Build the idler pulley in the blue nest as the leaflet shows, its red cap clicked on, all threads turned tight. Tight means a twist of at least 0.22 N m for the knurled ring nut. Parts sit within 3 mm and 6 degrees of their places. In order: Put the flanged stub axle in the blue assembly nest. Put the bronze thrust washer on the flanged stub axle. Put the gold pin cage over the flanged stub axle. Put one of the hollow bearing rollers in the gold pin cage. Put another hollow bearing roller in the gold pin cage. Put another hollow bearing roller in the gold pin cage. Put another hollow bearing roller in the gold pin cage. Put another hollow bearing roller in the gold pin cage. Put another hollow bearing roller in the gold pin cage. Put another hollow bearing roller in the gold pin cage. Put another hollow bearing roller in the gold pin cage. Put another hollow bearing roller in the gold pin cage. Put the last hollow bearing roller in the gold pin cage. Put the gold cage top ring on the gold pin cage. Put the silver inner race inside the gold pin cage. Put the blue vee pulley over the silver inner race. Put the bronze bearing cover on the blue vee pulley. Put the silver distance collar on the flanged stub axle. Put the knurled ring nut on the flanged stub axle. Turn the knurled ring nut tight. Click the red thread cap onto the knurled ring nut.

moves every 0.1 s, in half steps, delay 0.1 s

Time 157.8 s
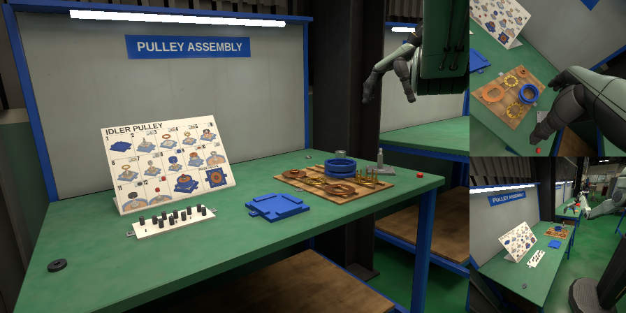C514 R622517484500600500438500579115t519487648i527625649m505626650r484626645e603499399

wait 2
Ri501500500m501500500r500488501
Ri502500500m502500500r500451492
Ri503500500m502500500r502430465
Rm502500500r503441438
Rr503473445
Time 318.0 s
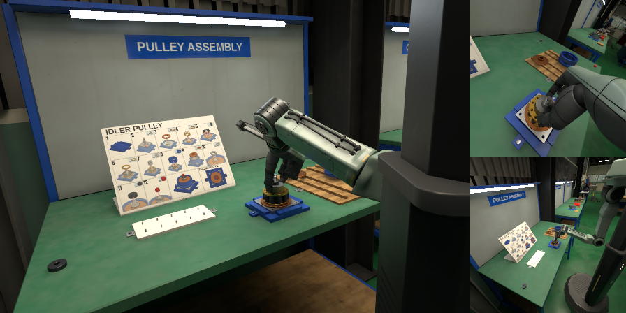C514 R526572451478595521569500573026t520525648i520587650m508554576r487552567e576544354

R502502499
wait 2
R500504500t500513498i501487498
Rt500501500i500500501
Rt500499500i500501500
hold
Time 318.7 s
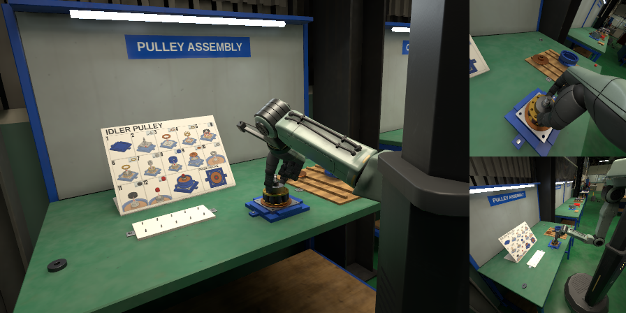C514 R526572451478595521569500573027t520524649i520587650m508554576r487552567e576544353

Rt500499500i500501500
Rt500498500i500502500
Rt500494500i500506500m500500501r500500501
Rt499489500i500511500m500499506r500498505
Rt499487500i500512499m500500507r500497508
Rt499491500m500500507r500497508
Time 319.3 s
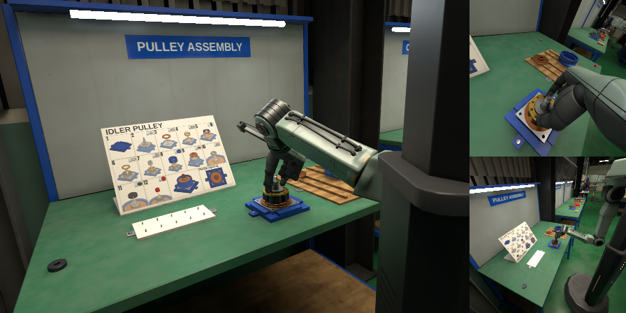C514 R526573451478595521569500573035t521520648i520593650m508553578r487551569e577544353

Rt500499500i500501500m500500507r500499506
Rt500503500i500498500m500499506r500500504
hold
Rm500500502
Rr500500501
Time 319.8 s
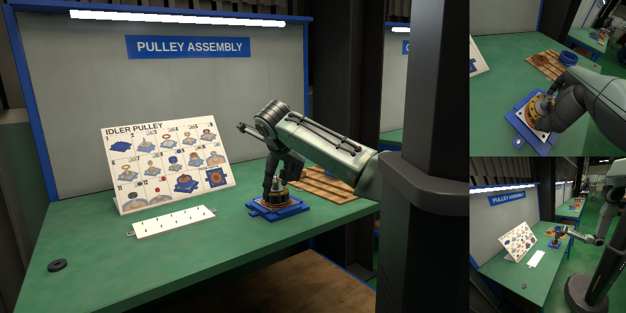C514 R526573451478595521569500573042t520514648i520598649m508552589r487549579e577544353

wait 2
R501474502t500497500i500503500
R505448504t500493500i500506500
R516428514498494497500t500490500i500509500
R529418527497488495500t500489500i500511500
R548426543496484493500t500489500i500511500
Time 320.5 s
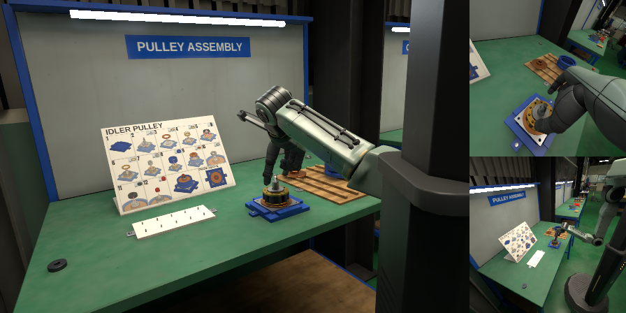C514 R527563452478595521567499574051t520508649i520604650m508553589r487549580e574544356

R565442556496482490500t500489500i500511500
R575458564496480490500t500490500i500510500
R578474569496478490500t500490499i500509499
R582488572497476488500
R582496572497476488500
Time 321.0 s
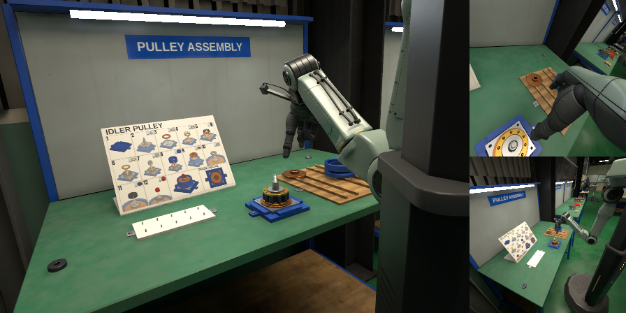C514 R545549468483598513552498585078t519491648i520623649m508553589r487549580e570543367

R581504570497476488500
R581512570497476488500
R581518570495478489500
R580524568495478489500
R578530569498478489500
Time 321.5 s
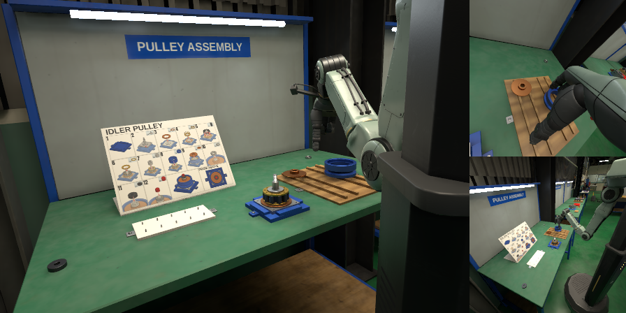C514 R568550487491599505531498595082t519487648i520624649m508553589r487549580e573540382

R575534569498480489500
R573540565499484491500
R567546559499486494500
R553548545500492496500
R534544528
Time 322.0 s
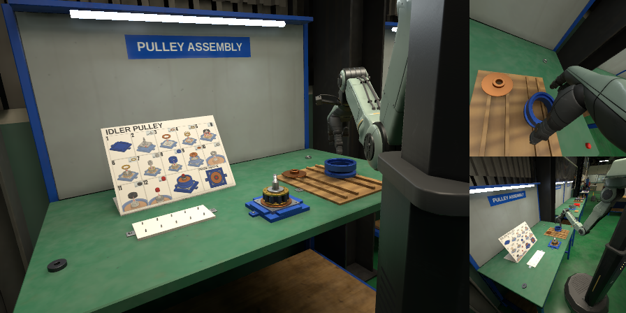C514 R589560506499600500512500599082t519487648i520624649m508553589r487549580e580535396

R513528513502500499500
R499512503
R497504499
hold
hold
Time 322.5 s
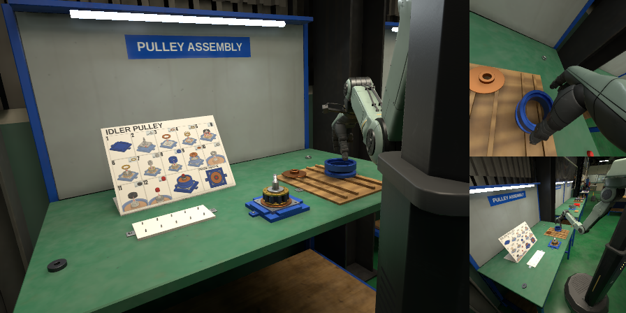C514 R594566510500600501511499599082t519487648i520624649m508553589r487549580e582534398

hold
Rm500500501
Ri503501500m499501513
Ri507501500m498511537
Ri508501500m499545554
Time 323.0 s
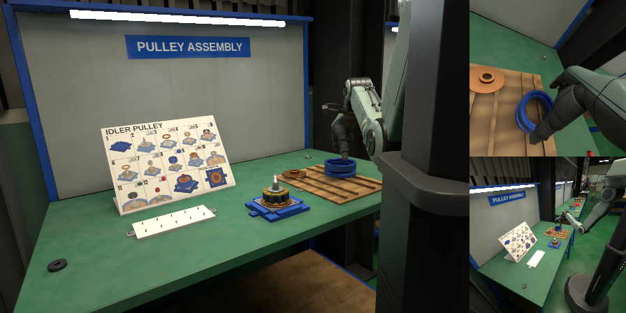C514 R594566510500600501511499599082t519487648i522625649m507552598r487549580e582534398

Ri508501500m501569543
Rm502559520
Rm502528502
Rm501510500
hold
